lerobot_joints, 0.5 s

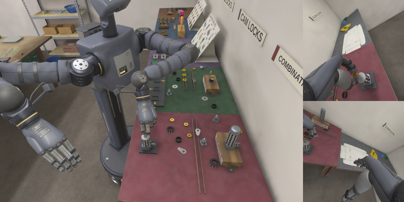R joints 64 124 -52 118 114 -60 -6, 330 -500 273, 0 0 -100, 100 9 0, 96, tips 15 -12 123, 21 106 124, 4 106 125, -13 107 122, -28 104 102. L joints 90 -4 -91 102 55 -75 71, 403 -201 141, 1 0 -100, -77 64 0, 14, tips 15 -33 124, 23 -62 125, 5 -62 125, -11 -43 56, -22 -42 51. Torso joints 686. Camera 759 -568 753, -48 58 -66, 79 60 -5
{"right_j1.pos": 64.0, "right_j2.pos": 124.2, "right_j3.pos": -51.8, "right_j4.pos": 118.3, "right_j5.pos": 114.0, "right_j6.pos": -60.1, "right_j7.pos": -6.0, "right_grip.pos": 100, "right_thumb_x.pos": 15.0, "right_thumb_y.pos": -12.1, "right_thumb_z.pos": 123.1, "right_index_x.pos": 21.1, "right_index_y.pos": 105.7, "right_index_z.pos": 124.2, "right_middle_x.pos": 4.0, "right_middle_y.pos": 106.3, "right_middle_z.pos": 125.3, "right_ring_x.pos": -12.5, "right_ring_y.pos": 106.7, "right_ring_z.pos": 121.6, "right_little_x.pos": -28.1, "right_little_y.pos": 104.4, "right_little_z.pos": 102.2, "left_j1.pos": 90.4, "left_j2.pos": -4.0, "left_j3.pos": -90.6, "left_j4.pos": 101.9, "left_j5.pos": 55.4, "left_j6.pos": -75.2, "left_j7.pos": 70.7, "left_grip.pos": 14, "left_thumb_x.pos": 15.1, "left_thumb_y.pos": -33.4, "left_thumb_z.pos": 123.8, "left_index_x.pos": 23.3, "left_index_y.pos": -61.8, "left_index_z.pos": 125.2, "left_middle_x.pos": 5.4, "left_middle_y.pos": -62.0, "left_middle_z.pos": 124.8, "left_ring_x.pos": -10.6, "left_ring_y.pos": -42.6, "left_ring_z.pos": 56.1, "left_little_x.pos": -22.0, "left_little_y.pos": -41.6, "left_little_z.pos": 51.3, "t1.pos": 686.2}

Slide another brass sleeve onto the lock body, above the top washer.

{"right_j1.pos": 64.0, "right_j2.pos": 124.2, "right_j3.pos": -51.8, "right_j4.pos": 118.3, "right_j5.pos": 114.0, "right_j6.pos": -60.1, "right_j7.pos": -6.0, "right_grip.pos": 100, "right_thumb_x.pos": 14.9, "right_thumb_y.pos": -12.0, "right_thumb_z.pos": 123.1, "right_index_x.pos": 21.1, "right_index_y.pos": 105.6, "right_index_z.pos": 124.3, "right_middle_x.pos": 3.9, "right_middle_y.pos": 106.3, "right_middle_z.pos": 125.3, "right_ring_x.pos": -12.6, "right_ring_y.pos": 106.7, "right_ring_z.pos": 121.6, "right_little_x.pos": -28.2, "right_little_y.pos": 104.3, "right_little_z.pos": 102.2, "left_j1.pos": 87.8, "left_j2.pos": -4.1, "left_j3.pos": -93.0, "left_j4.pos": 101.8, "left_j5.pos": 52.1, "left_j6.pos": -73.9, "left_j7.pos": 71.7, "left_grip.pos": 0, "left_thumb_x.pos": 14.1, "left_thumb_y.pos": -41.3, "left_thumb_z.pos": 121.8, "left_index_x.pos": 22.5, "left_index_y.pos": -57.6, "left_index_z.pos": 123.8, "left_middle_x.pos": 6.3, "left_middle_y.pos": -58.0, "left_middle_z.pos": 123.3, "left_ring_x.pos": -10.8, "left_ring_y.pos": -42.8, "left_ring_z.pos": 55.7, "left_little_x.pos": -21.5, "left_little_y.pos": -41.1, "left_little_z.pos": 51.7, "t1.pos": 686.2}
